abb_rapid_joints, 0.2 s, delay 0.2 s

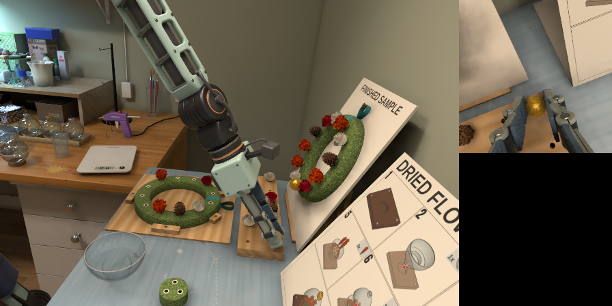R joints -1 50 -14 98 -46 3 -111, 672 -157 29, 48 -26 -83, -48 -88 0, 25. Torso joints 394. Camera 415 -603 410, 30 87 -40, 95 -29 7
MoveAbsJ [-1.5,50.3,-14.4,97.9,-45.7,2.5,-110.6], vmax, fine, tool0;
g_MoveTo 25.1;
Set_torso [394.5];

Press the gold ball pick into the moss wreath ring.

MoveAbsJ [-0.3,46.3,-12.2,99.8,-46.5,4.9,-111.4], vmax, fine, tool0;
g_MoveTo 14.0;
